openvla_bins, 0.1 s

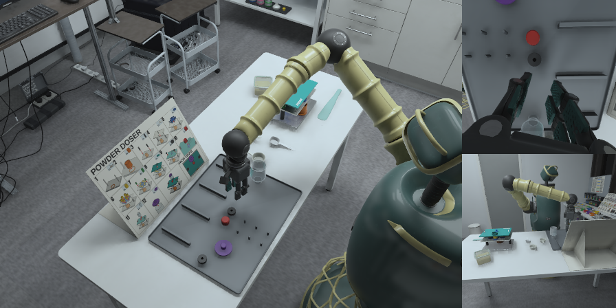R 19 122 1359, 1 66 75, -65 -57 51, 37. Base. Camera 1185, -1 -67 -75

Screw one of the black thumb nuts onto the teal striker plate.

124 141 127 128 123 123 84 128 128 128
